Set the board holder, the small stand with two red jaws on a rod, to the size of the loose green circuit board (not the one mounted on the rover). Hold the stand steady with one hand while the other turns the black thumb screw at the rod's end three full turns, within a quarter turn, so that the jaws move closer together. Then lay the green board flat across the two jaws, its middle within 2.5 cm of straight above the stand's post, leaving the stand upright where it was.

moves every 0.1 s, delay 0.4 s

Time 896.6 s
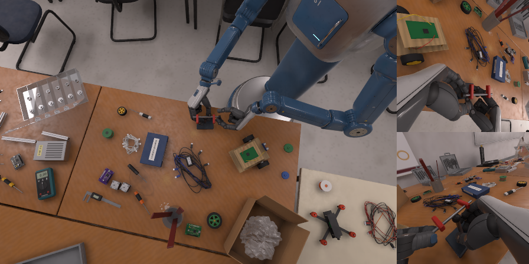C575 R508791346534570438412500452018t522549677i533595678m509582678r486557594l469555585e570748495 L529772345414535537501429571027t521458676i533409678m509409678r486443594l470444585e689745327

Rt501514495i499491498m499492496r500500496l501501496
Rt501516495m499491496r500500496
R502498500r500500496l501501496 Li501500501
Ri500499500r500500496
Rt501515495r500501496l501501497
Rm500491496r500501496l500501497
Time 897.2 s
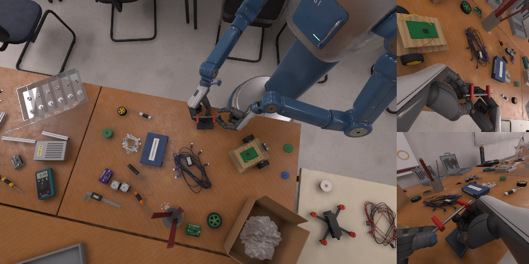C575 R508791346534570438412501452011t522552676i533589677m509580678r486557590l470556581e570748495 L529772345414535537501429571027t521458676i533410678m509409678r486443594l470444585e690745327

R501498500
R500498502r500501496l500501497
R499498504
R498498506m499491496r499501497l500501497
R497498506 Li500500499
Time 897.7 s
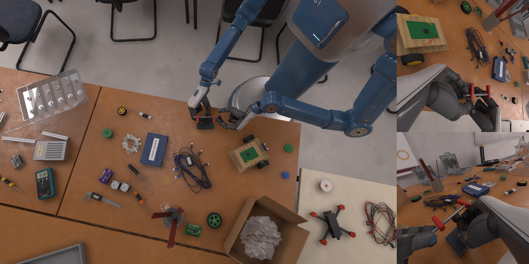C575 R508791346535570438412501452010t522553676i532588677m509580678r486558585l470558576e570748495 L529772345414536537501429571027t521458676i534410678m509409678r486443594l470444585e690745327

Rt499515495i500498500m499490496r499502498
hold
hold
hold
L503501498t500501500i500499500
